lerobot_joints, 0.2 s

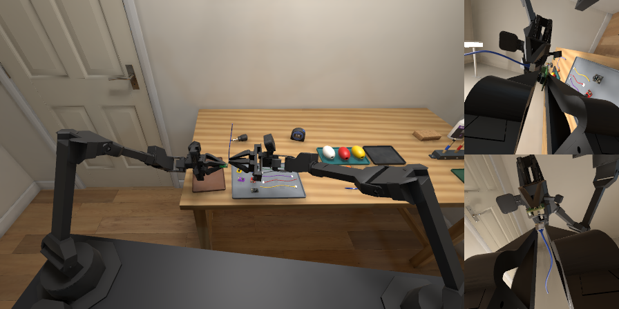R joints 42 42 77 113 57 -129, 427 74 195, -4 100 1, -100 -4 -3, 11. L joints 24 31 110 113 77 -55, 431 110 170, 4 -100 7, 1 -7 -100, 9. Camera -124 10 714, 74 9 -66, 12 -99 0
{"right_j1.pos": 42.2, "right_j2.pos": 42.4, "right_j3.pos": 77.3, "right_j4.pos": 113.3, "right_j5.pos": 56.7, "right_j6.pos": -129.1, "right_grip.pos": 17, "left_j1.pos": 23.5, "left_j2.pos": 30.9, "left_j3.pos": 109.9, "left_j4.pos": 113.3, "left_j5.pos": 77.3, "left_j6.pos": -54.7, "left_grip.pos": 13}

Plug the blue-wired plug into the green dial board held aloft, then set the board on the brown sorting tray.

{"right_j1.pos": 42.4, "right_j2.pos": 42.9, "right_j3.pos": 76.5, "right_j4.pos": 113.6, "right_j5.pos": 56.7, "right_j6.pos": -129.6, "right_grip.pos": 10, "left_j1.pos": 23.5, "left_j2.pos": 30.8, "left_j3.pos": 109.9, "left_j4.pos": 113.3, "left_j5.pos": 77.3, "left_j6.pos": -54.7, "left_grip.pos": 7}
